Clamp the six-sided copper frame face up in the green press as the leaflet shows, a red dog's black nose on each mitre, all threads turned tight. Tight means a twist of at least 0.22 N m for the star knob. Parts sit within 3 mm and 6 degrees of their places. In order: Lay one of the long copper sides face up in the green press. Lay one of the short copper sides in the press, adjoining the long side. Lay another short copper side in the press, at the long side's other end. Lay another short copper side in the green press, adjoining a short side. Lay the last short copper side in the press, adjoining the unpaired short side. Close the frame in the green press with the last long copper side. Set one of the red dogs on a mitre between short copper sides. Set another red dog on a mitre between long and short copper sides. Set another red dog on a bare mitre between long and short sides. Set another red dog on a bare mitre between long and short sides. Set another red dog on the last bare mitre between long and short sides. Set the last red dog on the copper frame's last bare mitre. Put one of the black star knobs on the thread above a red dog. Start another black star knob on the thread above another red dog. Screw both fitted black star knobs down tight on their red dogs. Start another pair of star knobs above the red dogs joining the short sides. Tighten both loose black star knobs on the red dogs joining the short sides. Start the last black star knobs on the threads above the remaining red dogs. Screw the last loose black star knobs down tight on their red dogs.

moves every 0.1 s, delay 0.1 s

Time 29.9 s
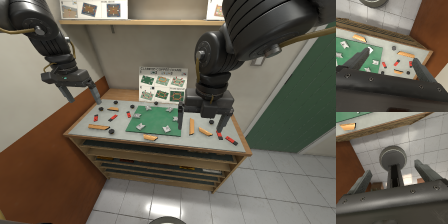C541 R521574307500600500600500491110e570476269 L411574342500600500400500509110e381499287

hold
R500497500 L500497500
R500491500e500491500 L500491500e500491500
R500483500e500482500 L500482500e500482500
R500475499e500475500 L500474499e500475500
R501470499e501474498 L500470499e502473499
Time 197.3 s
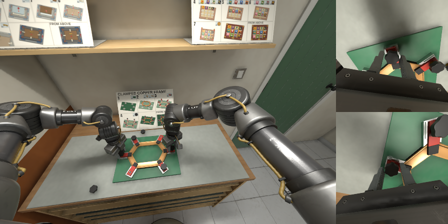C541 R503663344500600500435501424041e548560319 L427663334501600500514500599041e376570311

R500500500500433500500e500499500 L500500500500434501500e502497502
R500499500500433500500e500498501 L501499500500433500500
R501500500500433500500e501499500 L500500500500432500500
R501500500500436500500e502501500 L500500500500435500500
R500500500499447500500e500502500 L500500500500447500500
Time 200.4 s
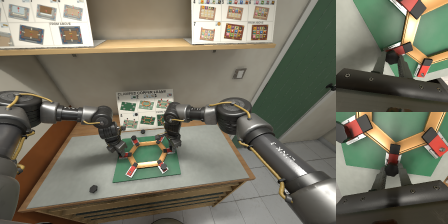C541 R503664344500600500461500592030e552570319 L427664334500600500582500443030e379562314

R500499500500567500500e500500500 L501499500500566500500
R500499500500567500500e500500500 L501499500500567500500
R500499500500567500500e498499501 L501500500500567500500e502499501
R500500500500567500500e500500500 L501499500500568500500e500503500
R500500500500565500500e500500500 L500499500500565500500
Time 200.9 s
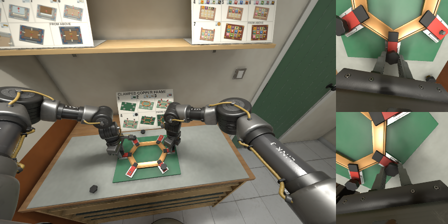C541 R503664344500600500565500576030e552570319 L427664334500600500486500401030e380559315

R500499500500552500500 L500499500500553500500
R500499500500537500511 L500499500500537501511
R500499500500521500500 L500499500500520501500
hold
R500500499 L500500499500502500500
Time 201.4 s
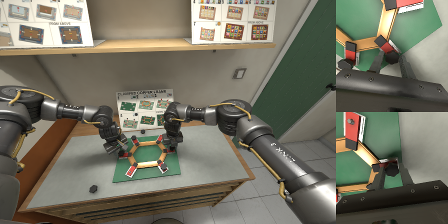C541 R503664344500600500598500518041e553572319 L427663334499600500427500432041e381559316

hold
hold
hold
R501500500500489500500 L500500500500489500500
R500500500500476500500e499491500 L500500500500476500500
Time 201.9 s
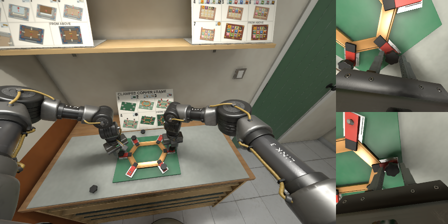C541 R503664344500600500598500522041e553572319 L427664334500600500429500430041e381559316

R500499500500458500500 L500500500500458500500
R500499500500444500500 L500500499500444500500
R500499500500436500500e493482501 L500500499500436500500
R500500499500433500500 L500500500500433500500
R500500500500433500500 L500500500500433500500
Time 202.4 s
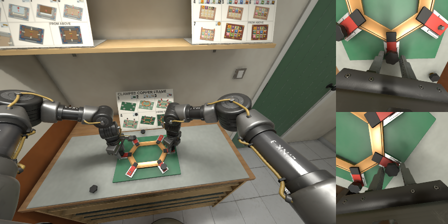C541 R503664344500600500544500590041e550565319 L427664334500600499510499401041e379562314

R501500500500434500500 L500500500501433500500e499505499
R500499500500433500500e495490499 L500500500500433501500
R500499500500433500500e497495500 L501499500500433500500
R500500500500433500500e499500500 L501499500500433500500
R501500500500434500500e501503501 L500500500501434500500
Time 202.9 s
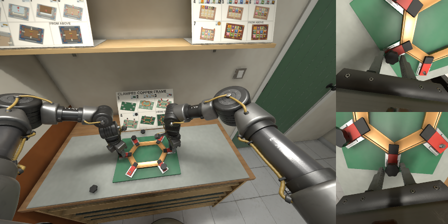C541 R503664344500600500447500585041e548560319 L427663334500600499590499456041e378564314

R500500499500434500500e500500500 L500501499500434501500
R500500500500433500500e500500500 L500500499500433500500
R500500500500433500500e499500501 L500500500500433500500
R500500500500434500500e500500500 L500499500500433500500
R500499500500434501500e502499501 L501499500500434500500
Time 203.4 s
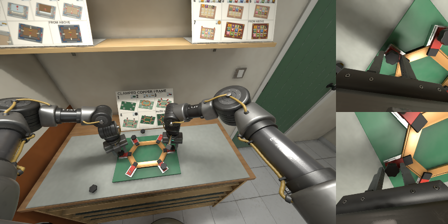C541 R503663344501600500400500491041e548560319 L427663334501600500580500560041e377567312

R500501499500433500500e501502500 L500501499500433501500
R501499500500433500500e500499500 L500500500500433501500
R500499500500433500500e499498500 L500500500500433500500
R500499501500433500500e501498500 L501499501500433500500e500499499
R500502499500433500500e501502500 L500501499500434500500e502500501
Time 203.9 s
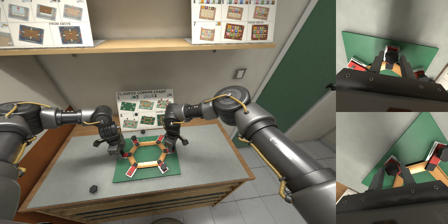C541 R503664344500600500475500403041e548561319 L427664334500600500470500595041e376571312

R500500500500434500500e500500500 L500499500500434500500
R501499500500436500500e500497500 L500499500500436500500
R500500500500448500500 L500500500500447500500
R500500500500462500460 L500500500500462500460
R500500500500479500500 L500500500500479500500
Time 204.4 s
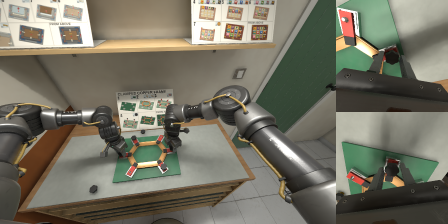C541 R503664344500600501559500419041e548560319 L427664334500600500407500537041e376571311

hold
hold
hold
hold
R500500500500502500500 L500500499500502500500
R500500500500509500500 L500500499500509500500
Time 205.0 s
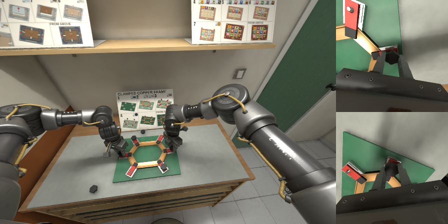C541 R503664344500600500568500427030e547558319 L427664334500600500403500525031e376572311

R500500500500520500500 L500500499500520500500
R500500500500538500500 L500500500500539500500e501493502
R500500500500554500500 L500500500500554500500
R500500500500564500500 L500500500500563500500
R500500500500566500500 L500500500500566500500
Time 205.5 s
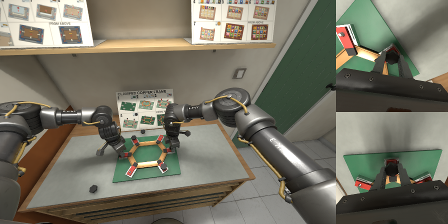C541 R503664344500600500519500402030e549562319 L427663334500600500432500573031e376570312

R500500500500567501500 L500500500500568500500e502494502
R500500500500567500500 L500500500500567500500
R500500500500567500500e503511499 L500500500500567500500
R500500500500567500500e502506499 L500500500500567500500
R500500500500567500500e501503500 L500500500500567500500
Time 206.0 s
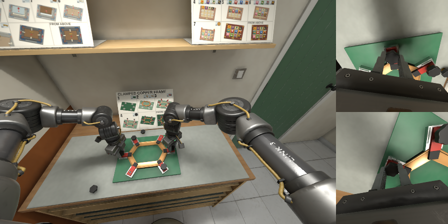C541 R503664344500600500420500439030e552570319 L427664334500600500535500594031e377568312

R500500500500567500500e501500500 L500500500500567500500e504492503
R500500500500567500500e501500500 L500500500500567500500
R500500500500566500500e500500500 L500500500500566500500
R500500500500567500500e501501500 L500500500500567500500
R500500500500567500500e501500500 L500500500500567500500
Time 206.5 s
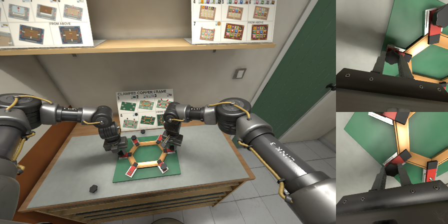C541 R503664344500600500416500554030e552571319 L427664334500600500600500499031e378563314

R500500500500567500500e501500500 L500500500500567500500
R500500500500567500500e501500500 L500500500500567500500
R500500500500566500500e498499501 L500500500500566500500
R500500500500565500500e501501500 L500500500500565500500
R500500500500555500500e498498501 L501500500500555500500
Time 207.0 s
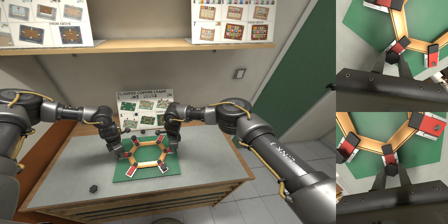C541 R503664344500600500510500599030e552571319 L427664334500600500544500410031e380560315

R500500500500543500500 L501500500500543500500
R500500500500531500500 L501500500500531500500e500501501
R500500500500525500500e500501500 L501500500500525500500e497506500
R500500500500519500500e497494501 L501500500500519500500
R500500500500516500500 L501500500500516500500
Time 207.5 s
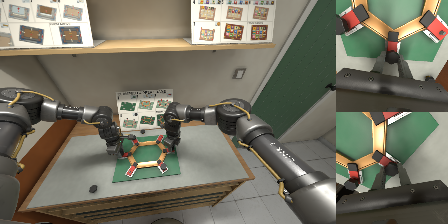C541 R503664344500600500559500581030e553570319 L427664334500600500492500400031e380560315

hold
R500500500500505500500
hold
L500500500500501500500
hold
hold
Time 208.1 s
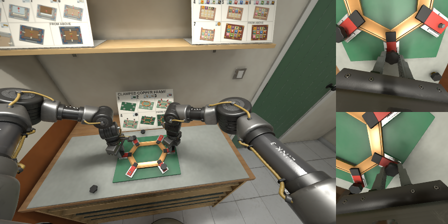C541 R503664344500600500565500576030e552570319 L427664334500600500485500401031e380560315

R500500500500503500500
R500500500500504500500
R500500500500506500500
R500500500500506500500
hold
hold
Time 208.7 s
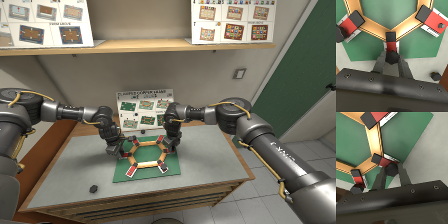C541 R503664344500600500569500573030e552570319 L427664334500600500485500401031e380560315

R500500500500502500513 L501500500500501500513
hold
hold
hold
R500499499 L499499499
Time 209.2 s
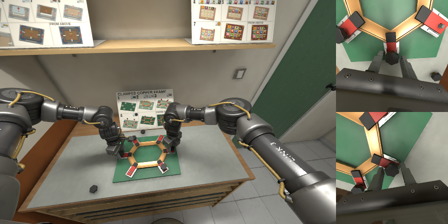C541 R503664344500600500570500571043e552571319 L427664334500600500484500401044e380560315

R500494499 L499494499
R500488500 L500488499
R500481500e501483502 L505481499
R501477500e501475502 L510478497
R501483499 L521483494
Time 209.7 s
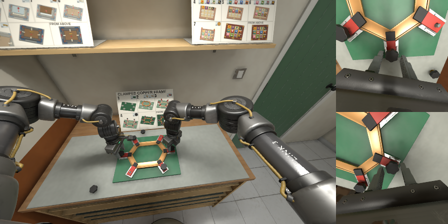C541 R503660344500600500570500571043e553568319 L427660334500600500484500401044e380558315

R501492500 L532492491
R500499500 L539499489
L538500490
R500500500 L528500492
L517500495
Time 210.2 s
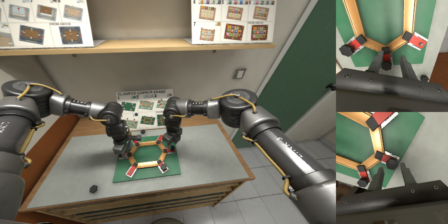C541 R503656344500600500570500571043e553563319 L441656330500600500484500401044e390556321

hold
hold
hold
hold
hold
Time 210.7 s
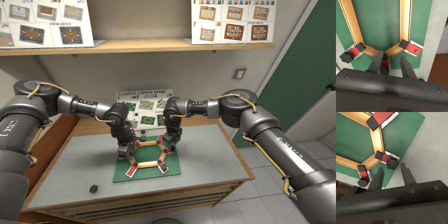C541 R503656344500600500570500571043e553563320 L446656329500600500484500401044e393557323

B500500503
B500500511
B500500524
L499500499 B500500537
R497500500 L498500499 B500500548
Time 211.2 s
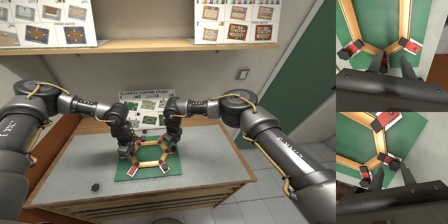C541 R502656344500600500570500571043e552563320 L445656329500600500484500401044e393556323

B500500557
B500500566
L499500499 B500500572
B500500577
R499499499 B500500579
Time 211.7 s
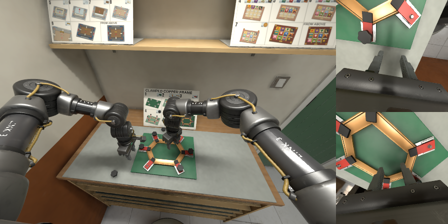C541 R502656344500600500570500571043e553563319 L445656329500600500484500401044e393556322

B500500579
B500500578
L500499499 B500500574
B500500569
B500500560
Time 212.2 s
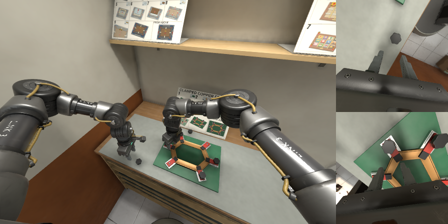C541 R502656344500600500570500571043e550563321 L445656329500600500484500401044e391556320

R501500500 B500500551
R502500500 L502500500 B500500541
B500500529
B500500516
R502500500 L502499501
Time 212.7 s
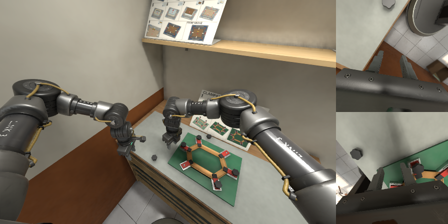C541 R503656344500600500570500571043e553563320 L445656329500600500484500401044e393557323

hold
R502500500
hold
hold
hold
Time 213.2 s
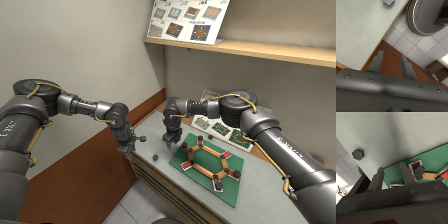C541 R503656344500600500570500571043e553563320 L445656329500600500484500401044e393556323

R503500501500497500500 L502500500500497500500
R507500502500491500500 L505500500500492500500
R517500506500478500500 L510500501500479500500
R526499510500464500500 L516499502500466500500
R536499514500451500500 L522499503500453500500
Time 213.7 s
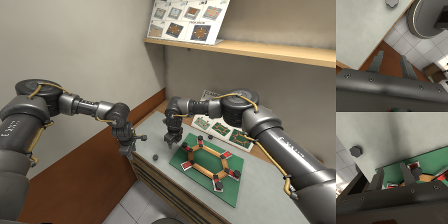C541 R505656345500600500561500579043e555562320 L447656329500600500495500400044e395557323

R541499516500443500500e522479500 L526500502500447500500
R544500517500439500500 L527500502500443500500
R544499517500438500500 L527500503500442500500e524506509
R544500517500437500500e524489498 L527500503500441500500e527505507
R544500517500437500500e526498498 L527500503501441500500e526505507
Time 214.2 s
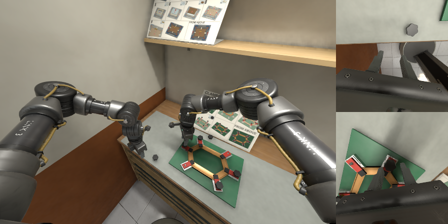C541 R526656354500600500464500593043e567552320 L460656331500600499579499439044e407561328

R545500517500438500500e529504498 L527500503501442500500e527499508
R545500517500438500500e526505497 L527500503500442500500e529497506
R544500517500438500500e523505497 L527500503500443500500
R544500517500437500500e520504497 L524501502500447500500
R544499517500437500500e518503497 L519507502500457500500
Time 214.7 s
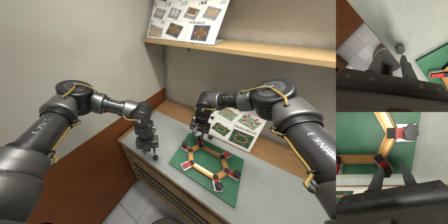C541 R545656361500600499404500527043e577554319 L471656332500600500598500521044e417561330

R544499517501437500500e517506496 L514514501500469500500
R542500516501440500500e516511496 L507523500500483500500
R540502516500444500500e511515499 L503525500
R532508513500454500500e505518500 L500521500
R522516509500467500500e500522500 L500515499
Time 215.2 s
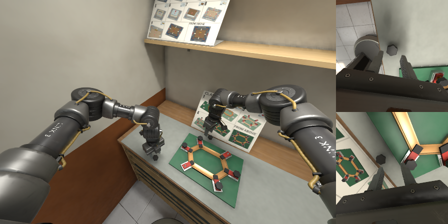C541 R567657371500600500431500427043e585561318 L478665333500600500578500563044e423571331

R511521505501482499500e498521499
R505526501 L499502500
R501521500
R500513500500500500500
R499506500
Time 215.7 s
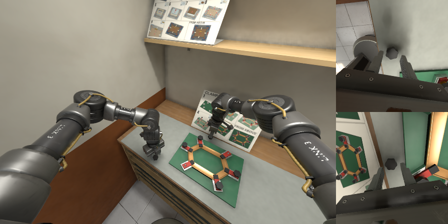C541 R572666372501600500450500414043e583568318 L477667333500600500578500562044e423571330

hold
hold
hold
R500500500500496500500 L500501500
R501503501500490500500 L500503500
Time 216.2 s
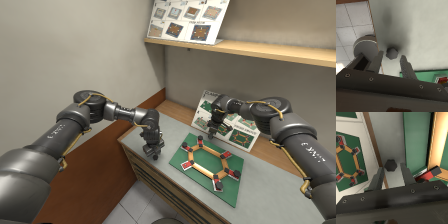C541 R572667372500600500450500413043e583569318 L477667333500600500578500562044e423571331

R501505501500484500500e497506500 L499505500
R501506501500482500500e497507500 L499506500
R501506501500483500500e497506499 L499506500
R501506500500487500500e498505500 L500505500
R500505500500492500500e498506499 L500505500
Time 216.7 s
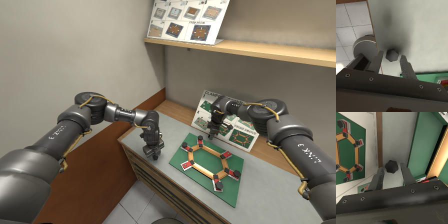C541 R572670373500600500473500404043e582571318 L477669333500600500578500562044e423573330

R500505500e498507499 L500505500
R500505500e498507498 L500506500
R500506500 L500506500
R500505499 L500505500
hold
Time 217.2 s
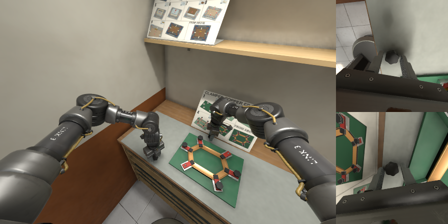C541 R572672373500600500478500402043e581574317 L477672333500600500578500562044e424574330

R500500500
hold
R500500500500500500484 L500499499500499500482
hold
hold
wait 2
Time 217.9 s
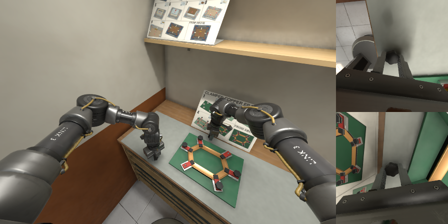C541 R572673373500600500478500403030e580575317 L477672333500600500578500563030e424575330

R500500500500500500495 L500500500
L500500500500500500495
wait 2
R500495500 L500496500
R500489499 L500489500
R502474497500499500500 L502475499500498500500
R504463491500496500500 L507463497500493500500
R512458476500488500500 L518459494500481500500e515465504
